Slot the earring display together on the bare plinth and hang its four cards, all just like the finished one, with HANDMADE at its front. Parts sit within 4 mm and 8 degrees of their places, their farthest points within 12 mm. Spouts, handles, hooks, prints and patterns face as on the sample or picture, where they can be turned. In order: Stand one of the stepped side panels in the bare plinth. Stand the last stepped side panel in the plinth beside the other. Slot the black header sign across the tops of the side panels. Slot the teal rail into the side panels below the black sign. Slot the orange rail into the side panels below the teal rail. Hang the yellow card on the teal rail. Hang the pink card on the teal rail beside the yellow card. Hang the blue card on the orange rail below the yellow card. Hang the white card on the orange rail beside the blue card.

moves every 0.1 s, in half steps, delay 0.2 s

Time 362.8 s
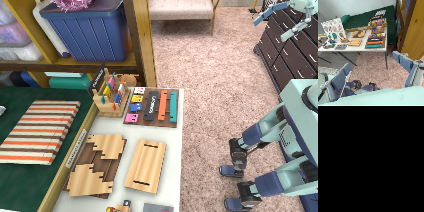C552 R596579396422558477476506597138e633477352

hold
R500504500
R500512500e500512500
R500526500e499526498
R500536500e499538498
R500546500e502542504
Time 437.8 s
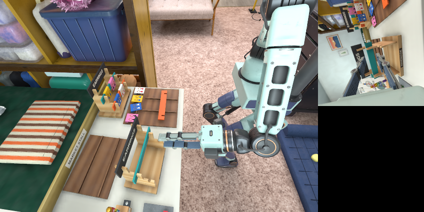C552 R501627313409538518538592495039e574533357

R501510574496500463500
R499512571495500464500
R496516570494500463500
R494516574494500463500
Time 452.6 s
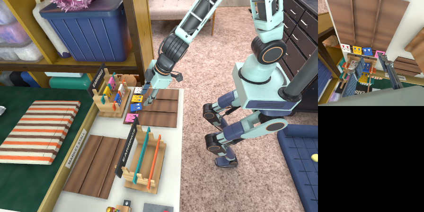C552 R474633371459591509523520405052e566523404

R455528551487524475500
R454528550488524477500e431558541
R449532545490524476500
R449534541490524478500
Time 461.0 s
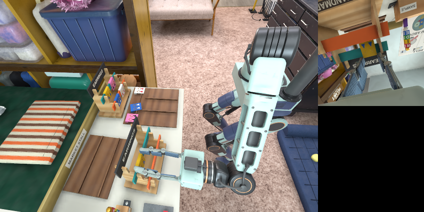C552 R481625292402505520480500402048e567559337

hold
hold
R504496500
R508490498
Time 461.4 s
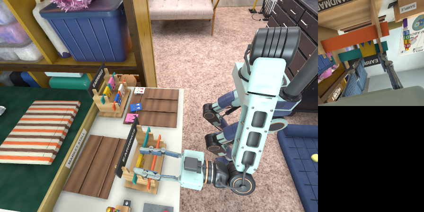C552 R481625292402505520480500402052e567559337

R516482496
R520478496
R522478495
R517484498
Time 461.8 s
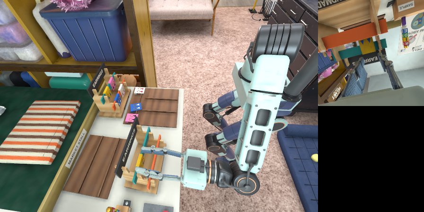C552 R484622291402505519481500402052e569557337

R508492498
R504498498
hold
R500500500
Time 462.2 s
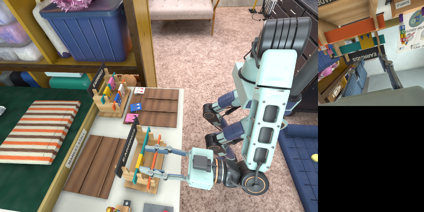C552 R486620291402505519480500402052e570555338

R496496502
R488482504500500491500
R478464510497500481500
R466446521494500472500
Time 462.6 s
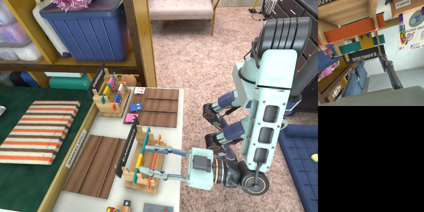C552 R485619291402507520480501402052e570553339

R454442529496500466500
R447444542495500462500
R446460552494498463500
R446476560494498463500
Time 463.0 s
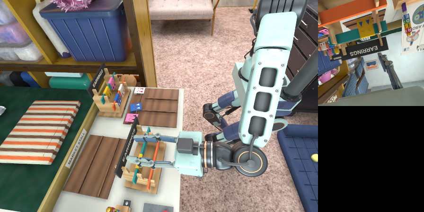C552 R476607297407531519480502402052e568539354

R448494568494498463500
R451510574494498463500
R456524575494498463500
R461536575494500463500e463500563
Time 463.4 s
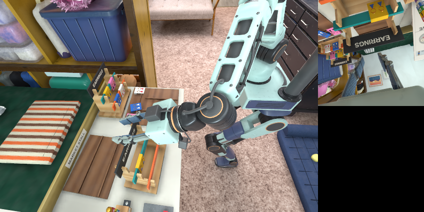C552 R465605312419557516482502402052e564532370

R464542576494500463500
R467550574494498463500
R472554571494498463500
R474558570494498460500
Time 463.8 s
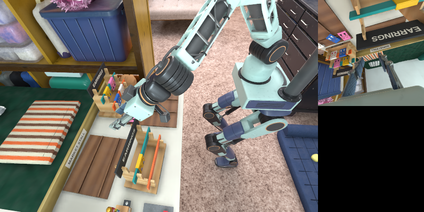C552 R457613328438577512484502401052e556533382

R475562568493498461500
R477566567494498463500
R480566565494498463500
R483568561494498463500
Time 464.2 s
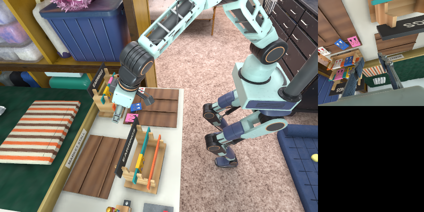C552 R451627343463593507486502401052e544542392

R484568559493498465500
R488568550494498467500
R491564539496498471500
R494550523497498481500
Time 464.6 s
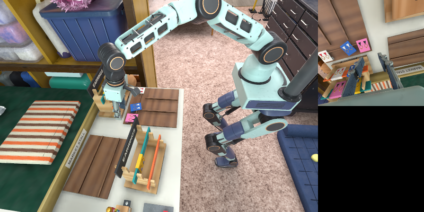C552 R448641356489599502487500401052e531559397

R498532513498500492500
R500512504501500497500
hold
R500500500
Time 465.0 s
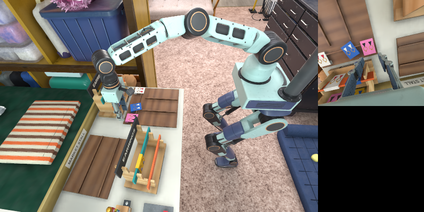C552 R447649359499600500488500401052e527569396

hold
hold
hold
R498510501499500503500
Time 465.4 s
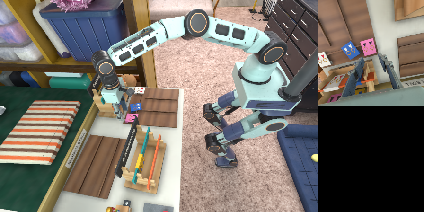C552 R447649359499600500488500401052e527569396

R498522501
R498524501e497508511
R500522500
R500516500
